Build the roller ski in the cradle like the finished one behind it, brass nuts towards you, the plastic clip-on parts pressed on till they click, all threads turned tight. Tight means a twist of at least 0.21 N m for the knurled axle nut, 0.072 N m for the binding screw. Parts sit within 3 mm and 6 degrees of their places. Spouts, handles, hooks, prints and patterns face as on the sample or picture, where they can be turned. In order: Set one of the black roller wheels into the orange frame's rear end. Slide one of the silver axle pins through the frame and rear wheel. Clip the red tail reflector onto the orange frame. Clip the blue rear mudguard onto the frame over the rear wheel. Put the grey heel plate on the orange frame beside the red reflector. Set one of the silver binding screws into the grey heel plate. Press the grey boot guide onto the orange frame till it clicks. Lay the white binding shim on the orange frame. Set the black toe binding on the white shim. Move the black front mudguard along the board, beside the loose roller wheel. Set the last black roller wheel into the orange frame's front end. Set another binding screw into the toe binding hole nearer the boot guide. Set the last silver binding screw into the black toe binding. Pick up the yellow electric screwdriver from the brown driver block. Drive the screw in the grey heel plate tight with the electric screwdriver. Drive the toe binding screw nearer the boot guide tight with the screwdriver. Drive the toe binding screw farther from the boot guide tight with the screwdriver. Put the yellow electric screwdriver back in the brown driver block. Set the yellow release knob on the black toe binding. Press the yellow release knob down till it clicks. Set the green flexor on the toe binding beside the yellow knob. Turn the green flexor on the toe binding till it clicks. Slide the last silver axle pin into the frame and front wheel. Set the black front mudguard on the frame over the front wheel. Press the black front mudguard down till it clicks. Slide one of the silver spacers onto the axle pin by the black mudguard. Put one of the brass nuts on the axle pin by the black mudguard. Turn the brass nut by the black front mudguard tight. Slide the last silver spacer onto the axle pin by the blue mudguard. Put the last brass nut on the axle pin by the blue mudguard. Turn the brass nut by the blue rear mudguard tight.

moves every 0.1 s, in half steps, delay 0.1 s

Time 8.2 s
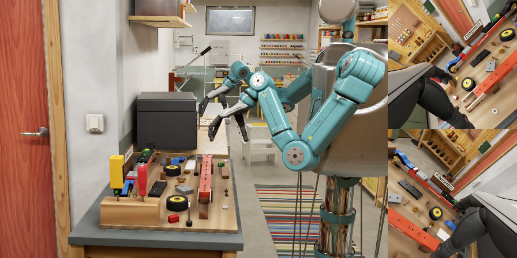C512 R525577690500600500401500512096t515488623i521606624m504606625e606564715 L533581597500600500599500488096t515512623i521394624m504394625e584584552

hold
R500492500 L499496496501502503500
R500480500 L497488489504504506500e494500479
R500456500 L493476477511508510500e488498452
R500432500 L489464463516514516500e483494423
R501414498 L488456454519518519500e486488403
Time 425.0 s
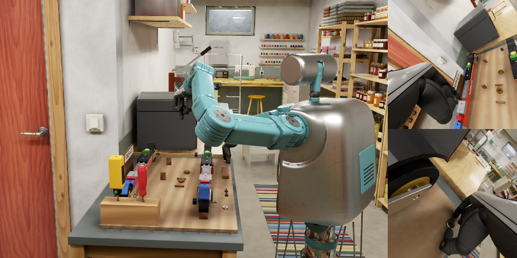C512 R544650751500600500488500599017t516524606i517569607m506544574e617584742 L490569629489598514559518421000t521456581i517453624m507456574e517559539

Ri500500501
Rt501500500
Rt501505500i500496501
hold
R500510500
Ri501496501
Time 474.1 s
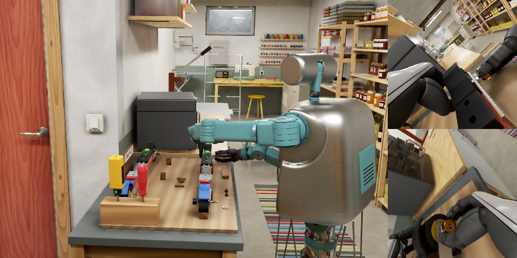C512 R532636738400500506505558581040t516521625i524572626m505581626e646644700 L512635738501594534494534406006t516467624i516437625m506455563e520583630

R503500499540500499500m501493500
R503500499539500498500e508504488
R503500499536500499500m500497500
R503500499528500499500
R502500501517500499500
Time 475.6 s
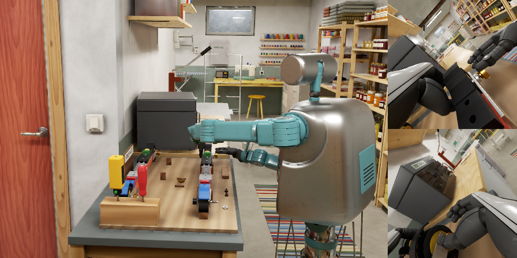C512 R533634745400499505505518598041t518516625i524572626m506572626e647644699 L512635738501594534494534406006t516467624i516437625m506455563e520583630

R501528509t494509499
R500532500t491507499
R500528487t490503499
R499520479t492498500
R496510473t494495500
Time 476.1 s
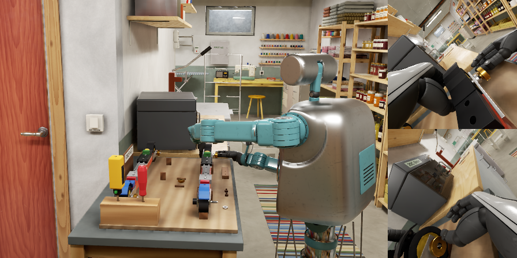C512 R534639747400500506506518598028t516529623i524572626m506572626e647645697 L512635738501594534494534406006t516467624i516437625m506455563e520583630

R497502472t496492501
R497492472t498490502
R496486473t501489502
R496480480t503490502
R497476489t506491501
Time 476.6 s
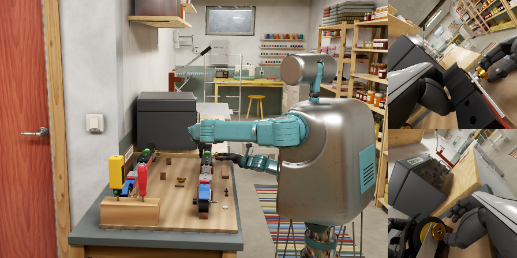C512 R533640741400500506506518598032t508525623i524572626m506572626e647646692 L512635738501594534494534406006t516467624i516437625m506455563e520583630

R500476500t507495501
R501482509t506498500e503494522
R501486517t504501500
R503490524t501504500
R504500527t499505500
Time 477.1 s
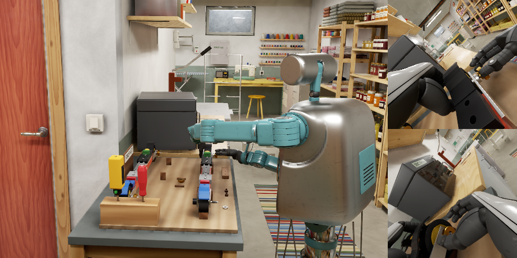C512 R533634742400500506505518598041t516516625i524572626m506572626e647645695 L512635738501594534494534406007t516467624i516437625m506455563e520583630

R504506527t498507499
R501516521t498507499
R501524517t496509499
R502528507t494508499
R503532499t491507499
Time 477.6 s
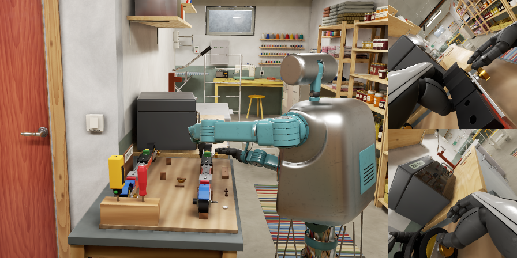C512 R533635747400499505505518598038t522519625i524572626m506572626e646644698 L512635738501594534494534406006t516467624i516437625m506455563e520583630

R500528487t490502499
R498518480t492498500
R497508484t494495500
Rt497493501
Rt499491501
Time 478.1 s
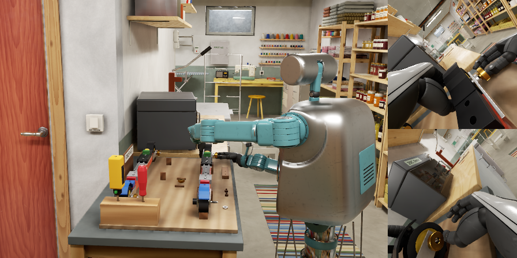C512 R533640746400500506506518598028t512529623i524572626m506572626e646646694 L512635738501594534494534406006t516467624i516437625m506455563e520583630

Rt500490502
Rt502490502
R497500489t503490502
R497498478t504491501e499504491
R495494471t504491501e500504487
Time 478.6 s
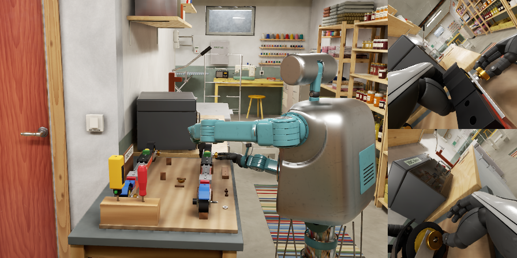C512 R533641746400500506506518598033t511524624i524572626m506572626e646646694 L512635738501594534494534406006t516467624i516437625m506455563e520583630

R497486472t505492501e499502489
R497480478t506494501e500500494
R500478487e499500502
R501480496t504501500e501498509
R501480504t500505499
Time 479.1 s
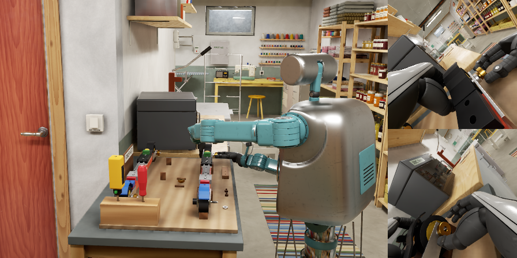C512 R533638740400500506506518598042t516515625i524572626m506572626e646646692 L512635738501594534494534406006t516467624i516437625m506455563e520583630

R500484513t499506499
R502488520t498505499
R503494524
R503502528t499505500
R504512527t499506500
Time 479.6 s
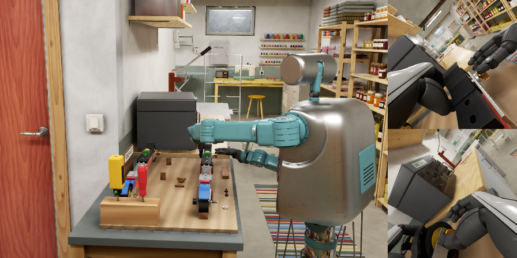C512 R533634743400500505505518598040t516517624i524572626m506572626e646645696 L512635738501594534494534406006t516467624i516437625m506455563e520583630

R503522522t498508500
R502528513t495509499
R503530505
R502532494t489505499
R499524485t490500499
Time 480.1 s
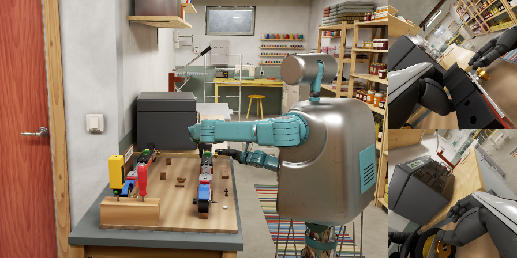C512 R533637748400499506505519598031t521526624i524572626m506572626e646645697 L512635738501594534494534406006t516467624i516437625m506455563e520583630

R497514476t492497500e498506480
R497506472t495494500e500504481
R497498472t497491501e499504483
R497490472t500489502e499502485
R497484476t503489502e498502493
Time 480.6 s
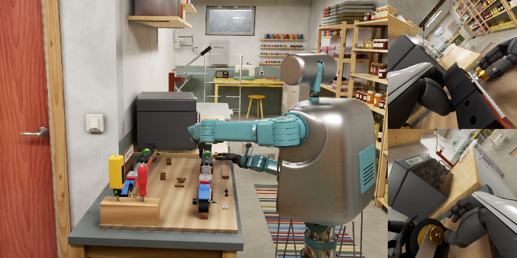C512 R533640743400500506506518598028t509529623i524572626m506572626e646646692 L512635738501594534494534406006t516467624i516437625m506455563e520583630

R497478484t505490502e499500502
R499476496t507493501
R500478506t506497500
R502484513t504500500
R502490520t502504500
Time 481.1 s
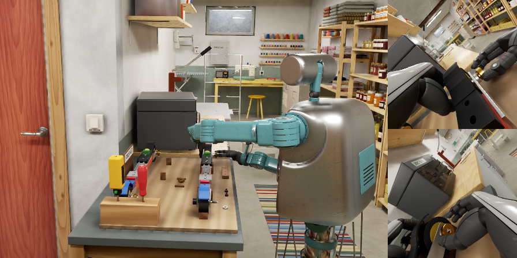C512 R532635740400500506506518598041t514516625i524572626m506572626e646646693 L512635738501594534494534406007t516467624i516437625m506455563e520583630

R503496524t500505500
R504502527t499506500
R502512526t498507499
R501520521t497508499
R502526513t495509499 Lt505483495i503521492
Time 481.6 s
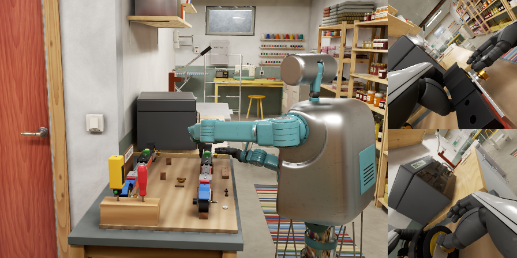C512 R532634746400499505505518598041t519516625i524572626m506572626e646645697 L512635738501594534494534406006t516467624i516437625m506455563e520583630

R503532505t493508499
R500532494t490505499
R497524482t491500499
R497514476t493497500
R499504472t496494501e500504481
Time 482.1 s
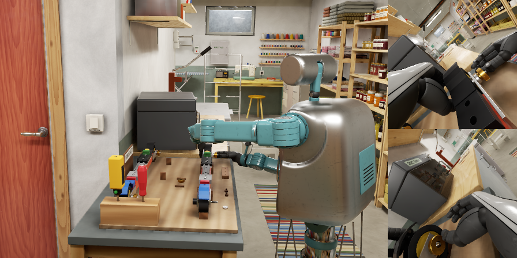C512 R533640747400500506506518598027t514530623i524572626m506572626e646646694 L512635738501594534494534406007t516468624i517437625m506455563e520583630

R497496470t498491501e501502485
R497490472t500490502e500502487
R497482476t502489502e500502494
R497476484t504490502
R499476496t507493501
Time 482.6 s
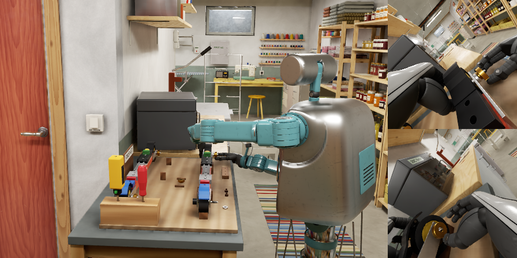C512 R532639741400500506506518598034t508523624i524572626m506572626e646646691 L511635738501594534494534406007t516468624i517437625m506455563e520583630

R502480507t506497500
R502484513t505500500
R502488520t502504500
R503496524t500505500
R504502527t499506499
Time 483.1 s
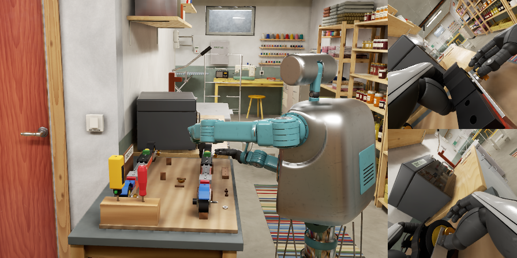C512 R532634742400500505505518598041t516516625i524572626m506572626e646646694 L511635738501594534494534406007t516468624i517437625m506455563e520583630

R503508522t498507499
Rt497508499
Rt495508499
hold
Rt493505499
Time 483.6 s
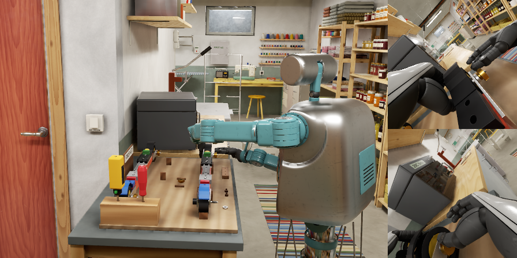C512 R532634746400499505505518598036t519521625i524572626m506572626e646645697 L511635738501594534494534406007t516468624i517437625m506455563e520583630

R501506503
R500514506t492503499
R501522509
R501528504t491501499
R499528496
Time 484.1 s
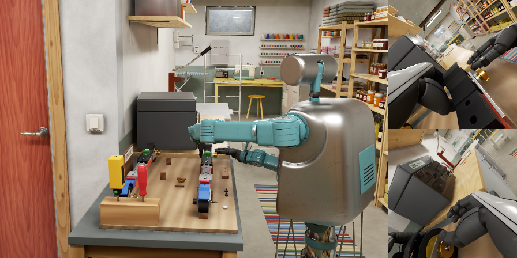C512 R533636748400499506506518598031t517526624i524572626m506572626e645645697 L511635738501594534494534406007t516468624i517437625m506455563e520583630

R499524485t494496500e499504483
R499516479t496494501
R498508474t499493501
R498500474t501493501
R497492472t503492501
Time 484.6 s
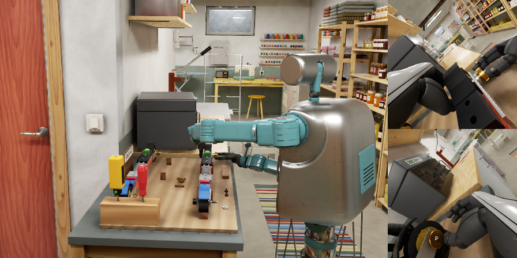C512 R532641745400500506506518598031t509526623i524572626m506572626e645646693 L512635738501594534494534406007t516468624i517437625m506455563e520583630

R497486476t504492502
R499482485t506495501
R501478492t506498501
R501478503t505500500
R501480511t504502500
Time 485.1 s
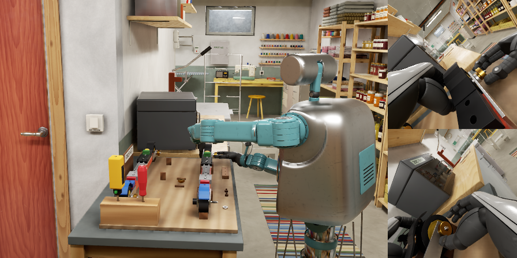C512 R532637740400500506506518598040t514517625i524572626m506572626e645646691 L511635738501594534494534406007t517468624i517437625m506455563e520583630

R503486518t501504500
R503492522t499504500
R502498526t498505499
R502508526t498506499
R503516522t497507499e502496513
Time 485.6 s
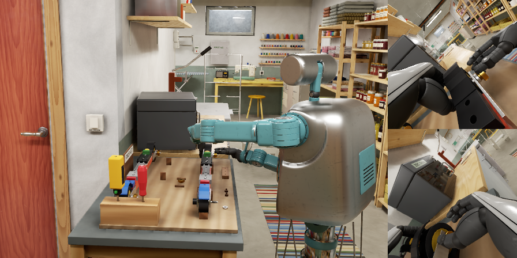C512 R532634744400500505505518598040t517517625i524572626m506572626e645645695 L511635738501594534494534406007t517468624i517437625m506455563e520583630

R503524518t496508499e502498507
R501530509t494508499
R501532498t491506499
R498526487t490501499
R499516479t493497500
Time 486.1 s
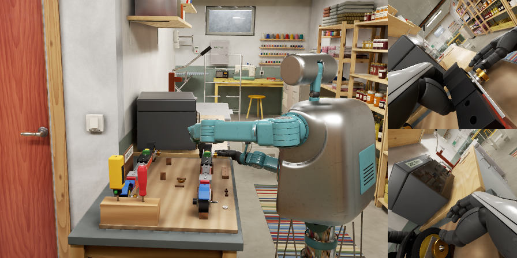C512 R532638748400500506506519598029t518528624i524572626m506572626e645645696 L512635738501594534494534406007t516468624i517437625m506455563e520583630

R498508474t495494500
R497502472t497492501
R497494470t499490502
R497484472t501489502
R496478480t504490502
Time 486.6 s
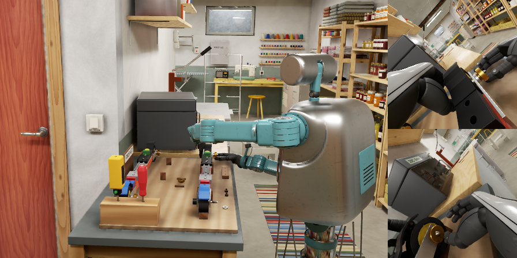C512 R532641743400500506506518598030t509527623i524572626m506572626e645646690 L511635738501594534494534406007t516468624i517437625m506455563e520583630

R499476491t506493501
R500476500t507497501
R501482509t505500500e501496521
R501486517t504502500e502494526
R501492521t501504500e501494523
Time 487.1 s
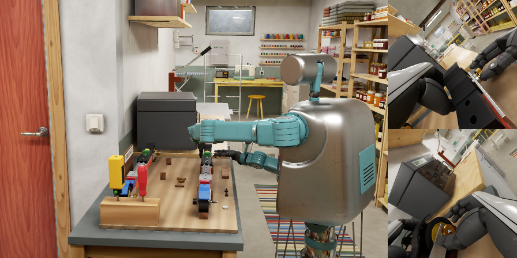C512 R532635741400500506506518598041t515516625i524572626m506572626e645646692 L511635738501594534494534406007t516468624i517437625m506455563e520583630

R502500526t499505499e500496519
R504508527t498507499e501496515
R503516522t497508499e501498509
R505522518t496510499
R503528511t494511499
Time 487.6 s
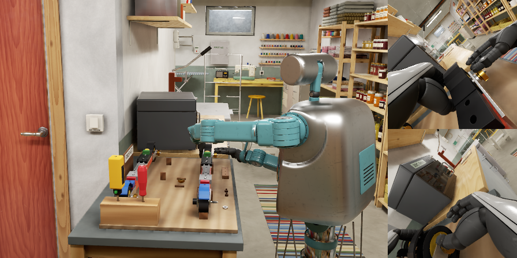C512 R532634746400499505505518598042t520515625i524572626m506572626e645645697 L511635738501594534494534406007t516468624i517437625m506455563e520583630

R501532503t491512498
R501534492t488511498
R499532483t485507498
R498524474t483501500
R495502469t490495500
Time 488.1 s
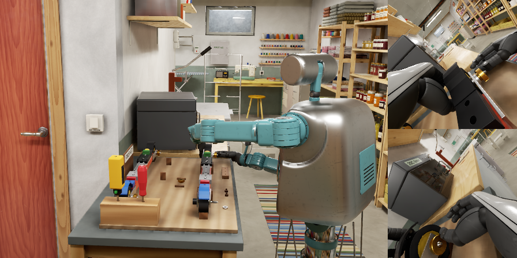C512 R532640747400500506506519598026t517531622i524572626m506572626e645646694 L512635738501594534494534406007t516468624i517437625m506455563e520583630

R499492472t495493501
R499486477t499491501
R499480483t502492502
R499478489t506492502
R501486496t507495502
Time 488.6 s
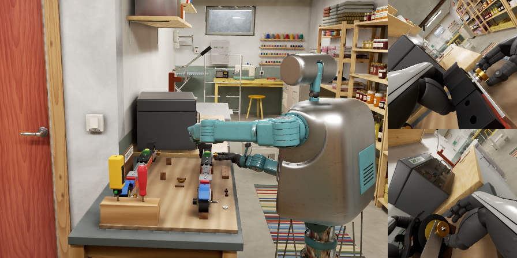C512 R532638740400500506506518598034t506523623i524572626m506572626e645647689 L512635738501594534494534406007t516468624i517437625m506455563e520583630

Rt509498501
Rt507500500
R500500500t506502500
hold
R501494503t503503500
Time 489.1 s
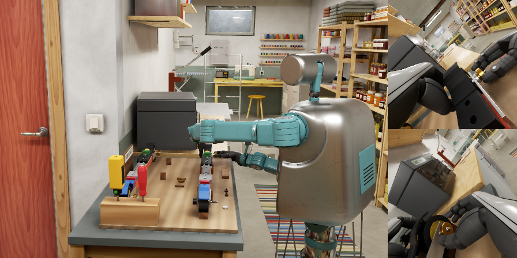C512 R532637740400500506505518598039t515518625i524572626m506572626e645646690 L512635738501594534494534406007t516468624i517437625m506455563e520583630

R501486509t502504500e502496520
R501484515
R501490521t500504499
R503496524t499504499
R503504528t498506499
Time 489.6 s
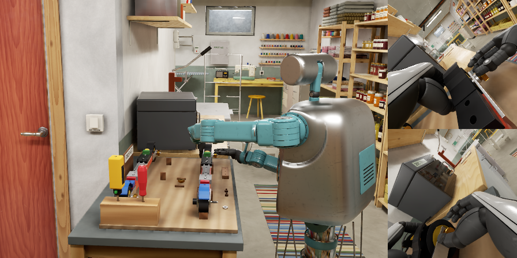C512 R531634742400500505505518598039t518518625i524572626m506572626e645646693 L512635738501594534494534406007t516468624i517437625m506455563e520583630

R503512524t497506499
R503520518t496506499
R503526511t494506499
R503530505t492505499
R501532496t489505499
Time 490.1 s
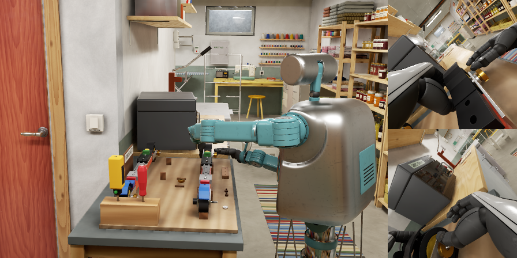C512 R532635747400499505505518598036t522521624i524572626m506572626e644645696 L512635738501594534494534406007t516468624i517437625m506455563e520583630

R499528483t487500500
R495514475t491496500
R497504472t495494501e498504480
R497496472t498492501e501504485
R497488472t501490502e500502487
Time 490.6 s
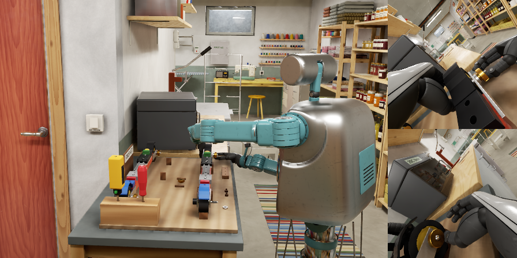C512 R532641745400500506506518598028t509529623i524572626m506572626e644646691 L512635738501594534494534406007t516468624i517437625m506455563e520583630

R499482479t504491501e500500494
R500478487t506492502
R501482490t507496501
R500488487t507500501
R500496487t504503500
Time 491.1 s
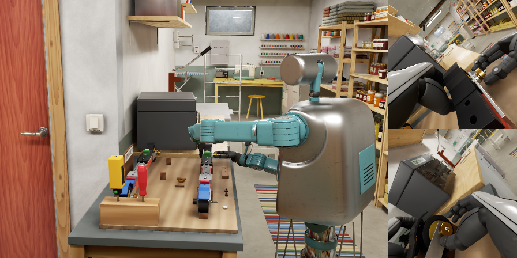C512 R532637740400500506506518598040t512517625i524572626m506572626e645646690 L512635738501594534494534406007t516468624i517437625m506455563e520583630

R501498492t501504499
hold
hold
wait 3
R500502500
hold
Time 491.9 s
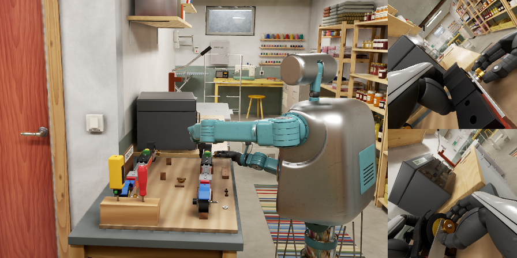C512 R531636738400500506505518598036t515521624i524572626m506572626e645647689 L512635738501594534494534406007t516468624i517437625m506455563e520583630

hold
hold
R502500501506500500500
R501500503513500500500
R499500504515500499500
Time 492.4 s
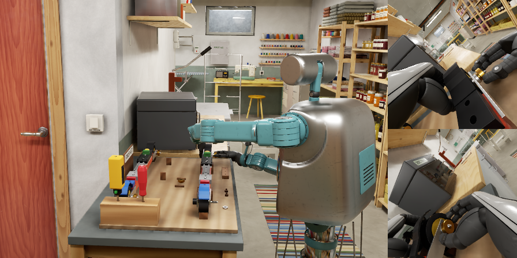C512 R531636738400500506506515599036t515521624i524572626m506572626e645647688 L512635738501594534494534406007t516468624i517437625m506455563e520583630

R499500504515500499500
hold
hold
R500498500
Rt500502500i500495499m500496499
Rt500504500i500493499m500494499
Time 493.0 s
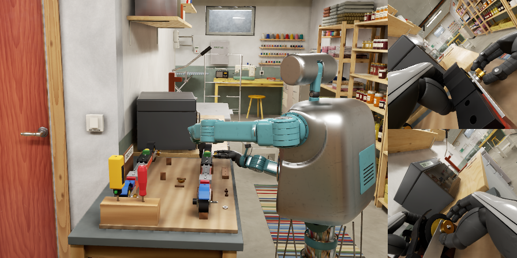C512 R531636739400500506506507600036t515521624i524572626m506572626e644647687 L512635738501594534494534406007t516468624i517437625m506455563e520583630

hold
Rt500500501i500495500m500495500
Rt500498500i500496500m500496500
Ri500496500m500496500
Ri500495500m500496500
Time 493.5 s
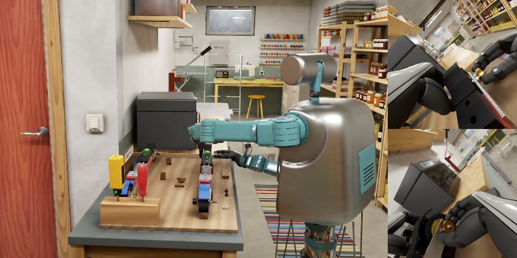C512 R531636739400500506506507600027t515522625i524563625m506564625e644647687 L512635738501594534494534406007t516468624i517437625m506455563e520583630

Ri500496500m500496500
Ri500495500m500496500
Ri499501500m500496500
Rm500496500
Rt500502500i499498499m501500500
Rt501514498i499492498m500495498
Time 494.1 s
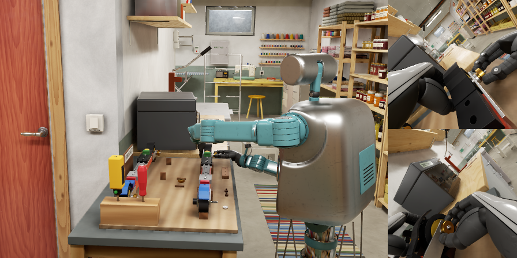C512 R531636739400500506506507600024t515521624i524561626m506559626e644647687 L512635738501594534494534406007t516468624i517437625m506455563e520583630

Rt502521496i499488497m499492496
Rt501518496i499490497m499492496
R500498500496500501500t502519495i498488496m499491496
R500500500489500501500t502522493i497487495m500491495
R502500501480500502500
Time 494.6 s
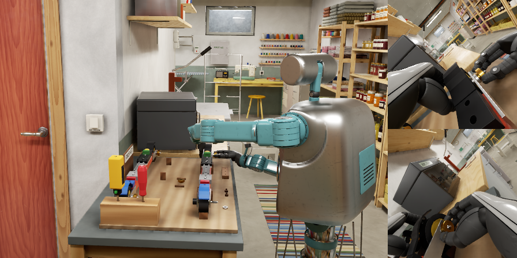C512 R531637739400500506506510599019t515524624i524559626m506558625e644647687 L512635738501594534494534406007t516468624i517437625m506455563e520583630

R502500501472500501500
R500500500466500501500e502496526
R500500500463500503500
R502500501461500502500t506524493i497487495m499489495
R503502499462500500500t508527491i497486494m499488494
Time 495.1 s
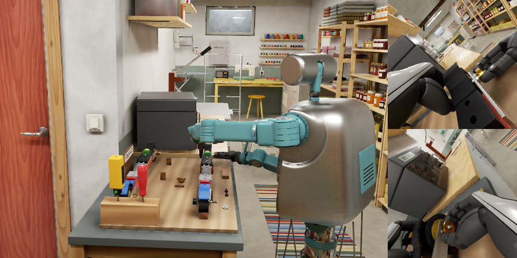C512 R531637739400499506505537593019t511524624i524558625m507559625e644646691 L512635738501594534494534406007t516468624i517437625m506455563e520583630

R501502498464500501500t510530490i497485494m499486493
R501502498463500503500t510531489i497484493m499485493e495496515
R503502499461500502500t511531489
R502500501461498502500
R500500500461498502500
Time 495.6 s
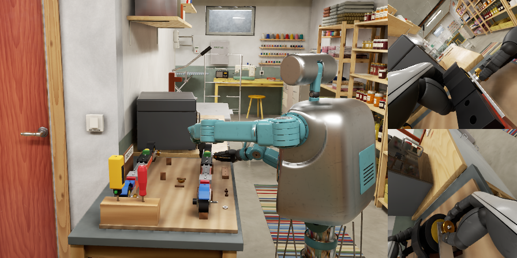C512 R531637739400500506505566575018t510525623i524558625m508559625e642645695 L512635738502594534494534406006t517467624i517437625m506455563e520583631

R501500498463500503500t512532489m497485492
R501500498463500503500
R501500498466500501500t514532488
R503500499474500502500
R503502499483500501500
